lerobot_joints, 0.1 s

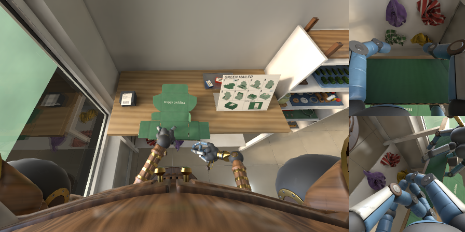R joints -15 -34 21 102 73 -67 -39, 333 -149 860, 31 77 -56, 91 -7 42, 0, tips 0 34 121, 10 0 179, 0 22 178, -10 0 179. L joints -9 -20 -19 107 -20 -63 -15, 457 50 851, 47 -1 -88, -61 72 -33, 100, tips 0 59 178, 60 0 179, 0 -60 179, -60 0 179. Torso joints 610. Base. Head -1 62. Camera 93 -2 1836, 47 -1 -88, -2 -100 0
{"right_j1.pos": -15.1, "right_j2.pos": -33.8, "right_j3.pos": 21.2, "right_j4.pos": 101.9, "right_j5.pos": 73.0, "right_j6.pos": -67.0, "right_j7.pos": -39.0, "right_grip.pos": 0, "right_thumb_x.pos": 0.0, "right_thumb_y.pos": 34.4, "right_thumb_z.pos": 120.7, "right_index_x.pos": 10.1, "right_index_y.pos": -0.3, "right_index_z.pos": 179.1, "right_middle_x.pos": -0.5, "right_middle_y.pos": 22.2, "right_middle_z.pos": 178.5, "right_ring_x.pos": -9.6, "right_ring_y.pos": -0.4, "right_ring_z.pos": 178.5, "left_j1.pos": -9.0, "left_j2.pos": -20.3, "left_j3.pos": -19.1, "left_j4.pos": 107.3, "left_j5.pos": -20.1, "left_j6.pos": -62.9, "left_j7.pos": -15.5, "left_grip.pos": 51, "left_thumb_x.pos": 0.0, "left_thumb_y.pos": 59.5, "left_thumb_z.pos": 178.4, "left_index_x.pos": 60.0, "left_index_y.pos": -0.4, "left_index_z.pos": 178.6, "left_middle_x.pos": 0.0, "left_middle_y.pos": -60.4, "left_middle_z.pos": 178.9, "left_ring_x.pos": -59.8, "left_ring_y.pos": -0.3, "left_ring_z.pos": 178.9, "t1.pos": 610.2, "forward.pos": 0.0, "left.pos": 0.0, "turn_left.pos": 0.0, "pan.pos": -0.9, "tilt.pos": 61.9}

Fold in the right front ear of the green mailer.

{"right_j1.pos": -16.1, "right_j2.pos": -31.4, "right_j3.pos": 25.0, "right_j4.pos": 102.2, "right_j5.pos": 71.5, "right_j6.pos": -70.4, "right_j7.pos": -35.2, "right_grip.pos": 0, "right_thumb_x.pos": 0.0, "right_thumb_y.pos": 34.2, "right_thumb_z.pos": 119.8, "right_index_x.pos": 10.9, "right_index_y.pos": -0.2, "right_index_z.pos": 178.7, "right_middle_x.pos": -0.4, "right_middle_y.pos": 22.3, "right_middle_z.pos": 178.5, "right_ring_x.pos": -9.9, "right_ring_y.pos": -0.1, "right_ring_z.pos": 179.0, "left_j1.pos": -8.8, "left_j2.pos": -19.5, "left_j3.pos": -19.0, "left_j4.pos": 106.2, "left_j5.pos": -18.6, "left_j6.pos": -64.3, "left_j7.pos": -16.2, "left_grip.pos": 44, "left_thumb_x.pos": 0.0, "left_thumb_y.pos": 59.5, "left_thumb_z.pos": 178.3, "left_index_x.pos": 59.7, "left_index_y.pos": -0.5, "left_index_z.pos": 178.6, "left_middle_x.pos": 2.6, "left_middle_y.pos": -55.1, "left_middle_z.pos": 178.9, "left_ring_x.pos": -52.1, "left_ring_y.pos": 1.8, "left_ring_z.pos": 178.4, "t1.pos": 609.6, "forward.pos": -0.1, "left.pos": 0.0, "turn_left.pos": 0.0, "pan.pos": -0.8, "tilt.pos": 61.9}
